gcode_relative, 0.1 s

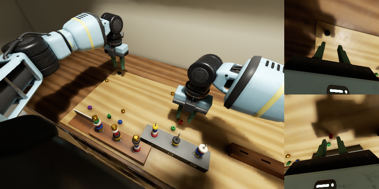R 500 5 863, -7 0 -100, -2 -100 0, 32. L 647 398 885, 0 -1 -100, -1 -100 1, 40. Base. Camera 200 35 1267, 61 30 -74, 45 -90 0

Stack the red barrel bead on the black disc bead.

T2 G91 G1 X5.5 Y7.3 Z-5.9 A-0.5 B-0.2 C0.0 S40.3
